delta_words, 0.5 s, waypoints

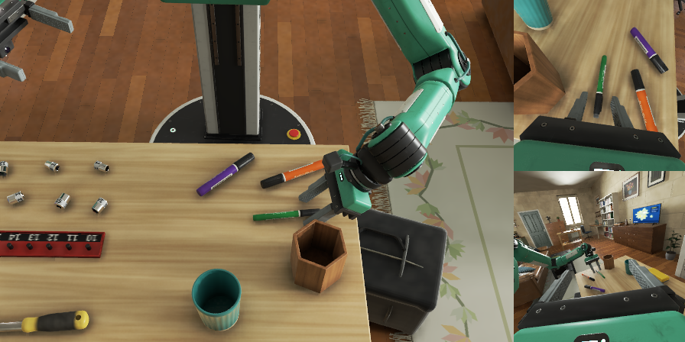R -331 531 610, 92 7 -40, -40 -1 -92, 110. L 96 815 493, -62 78 -7, -10 0 99, 45. Camera 832, 0 81 58, 100 0 0

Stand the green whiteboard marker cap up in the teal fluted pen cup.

R right 0 tipaway 0 L down 2
